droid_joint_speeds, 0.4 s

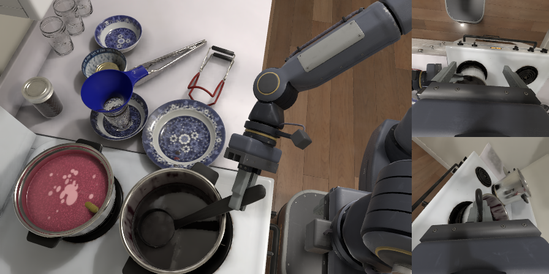R joints -29 40 -11 94 75 46 10, 508 133 1089, 14 90 -42, 64 24 73, 8. L joints -18 6 0 85 -19 95 17, 391 214 1209, 0 0 -100, 0 100 0, 110. Torso joints 536. Camera 545 300 1678, 7 -44 -89, -98 -19 1

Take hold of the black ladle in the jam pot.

[-0.10, -0.18, -0.04, 0.01, -0.15, 0.02, 0.26, 1.00, 0.00, 0.00, 0.00, 0.00, 0.00, 0.00, 0.00, 0.00, 0.000]
